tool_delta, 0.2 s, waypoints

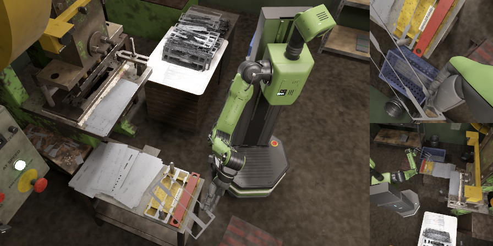R 92 1113 432, -46 24 -85, -2 96 28, 0, tips 13 42 124, 20 54 125, 4 50 125, -12 45 120. Base. Camera 1978, 1 79 61, 100 -1 0

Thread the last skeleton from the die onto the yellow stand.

R500500500500500500500t500527486i500481491m501493496r500499499 B493500551
